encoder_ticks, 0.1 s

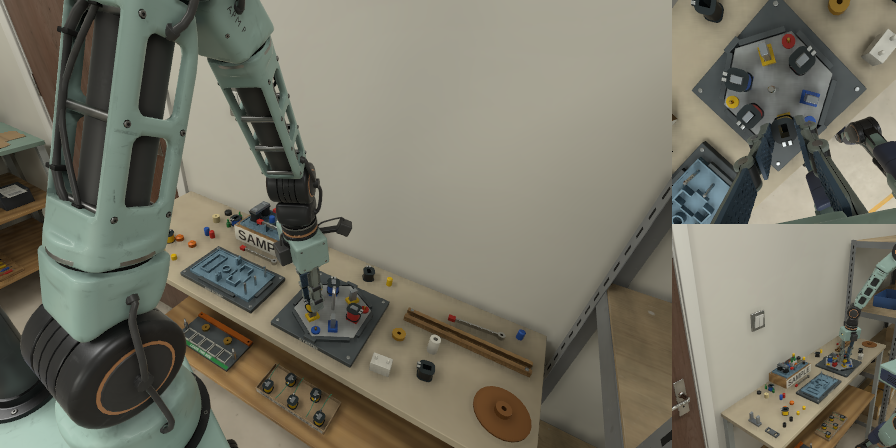R joints -17 16 8 137 -19 21 50, 367 125 925, 15 -2 -99, -15 -99 0, 29. Torso joints 386. Base. Camera 58 -297 1467, 54 63 -56, 78 -62 6
1857,2233,2136,3604,1829,2286,2622,29,386,0,0,2048

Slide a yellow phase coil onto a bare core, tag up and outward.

1852,2240,2130,3605,1822,2278,2629,23,386,0,0,2048
